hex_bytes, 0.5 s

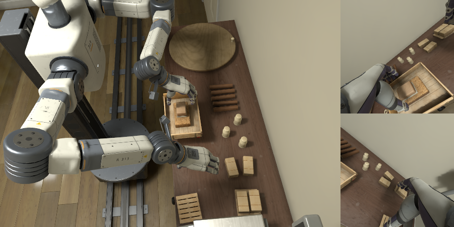R 16 873 346, 0 100 0, 100 0 9, 96, tips 15 -12 123, 21 105 124, 4 107 126, -13 107 121, -28 104 102. L -34 884 614, 0 100 0, -100 0 -5, 76, tips 14 0 125, 21 -93 126, 4 -90 127, -12 -91 122, -29 -92 108. Base. Camera 1861, -7 84 53, 100 9 0

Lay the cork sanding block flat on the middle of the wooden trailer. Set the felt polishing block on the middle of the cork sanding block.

8008008008008008000008008008008008008008008008008008008008008008003B881A60F7FF80280E0008068267F88017BE7F08007B27F77FF7AF7FB8087AC7CD800800800
